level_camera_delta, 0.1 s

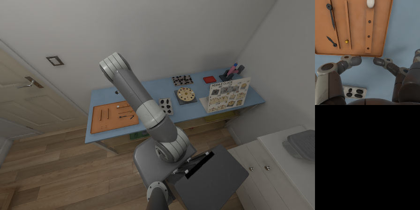R -268 842 618, 1 100 -1, -22 1 97, 29, tips 0 -27 158, 30 125 157, 0 25 160, -30 124 157. Base. Head -34 57. Camera 940, 0 83 55, 100 0 0

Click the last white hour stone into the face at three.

R449510490501500501499t500500500i500500500m500500501r500499500 E501500
